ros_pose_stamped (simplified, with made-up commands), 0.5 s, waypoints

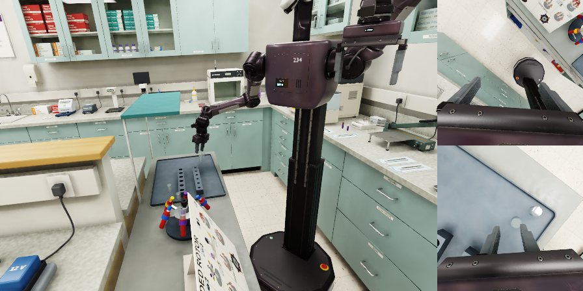R 160 -611 87, 2 -25 -97, -100 -5 0, 37. L 421 352 608, 0 0 -100, 0 -100 0, 110. Base. Camera 1098 518 684, -66 -66 -36, -70 72 -5
right_pose: {position: {x: 0.1600, y: -0.6108, z: 0.0873}, orientation: {x: 0.720, y: -0.683, z: 0.092, w: 0.084}}
right_gripper: {position: 0.0374}
left_pose: {position: {x: 0.4211, y: 0.3522, z: 0.6084}, orientation: {x: 1.000, y: 0.000, z: -0.001, w: 0.000}}
left_gripper: {position: 0.1100}
base: {forward: 0.0000, left: 0.0000, turn_left: 0.000}

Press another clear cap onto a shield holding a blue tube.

right_pose: {position: {x: 0.1477, y: -0.6228, z: 0.0750}, orientation: {x: 0.710, y: -0.692, z: 0.089, w: 0.095}}
left_pose: {position: {x: 0.4213, y: 0.3523, z: 0.6084}, orientation: {x: 1.000, y: 0.000, z: 0.000, w: 0.000}}
base: {forward: -0.0001, left: 0.0000, turn_left: 0.001}
